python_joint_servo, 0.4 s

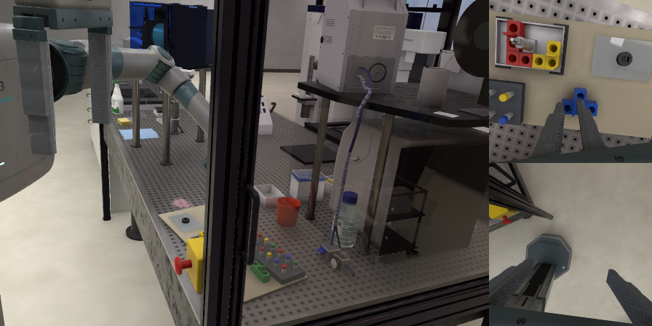R joints 126 50 -81 131 -48 101 -93, 358 -218 1446, 0 0 -100, 0 -100 0, 128. L joints 77 82 -116 96 83 -51 -105, 415 614 934, 0 -1 -100, -84 54 -1, 22. Torso joints 926. Base. Camera 623 -692 1597, -11 93 -34, 99 14 7
right.servo_j([2.194, 0.866, -1.414, 2.279, -0.842, 1.756, -1.624])
right.gripper.move(0.128)
left.servo_j([1.347, 1.432, -2.032, 1.680, 1.446, -0.889, -1.840])
left.gripper.move(0.022)
torso.move(0.926)
base.move(0.000, 0.000, 0.000)

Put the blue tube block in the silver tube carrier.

left.servo_j([1.330, 1.419, -2.023, 1.622, 1.482, -0.880, -2.111])
